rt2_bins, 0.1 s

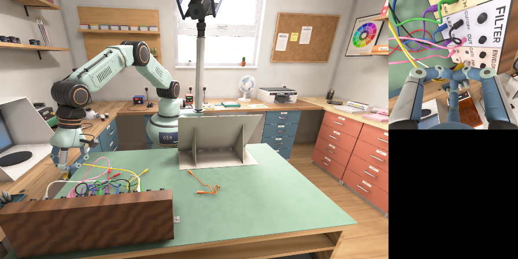R 605 -336 993, 17 -20 -97, 64 -73 26, 1, tips 0 -9 133, 6 4 130, -7 6 134. Base. Camera 1140 12 1339, -92 13 -38, 13 99 1

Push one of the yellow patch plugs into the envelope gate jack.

0 131 125 119 125 131 130 255 128 128 128 128 128 128 128 128 128 128 128 128
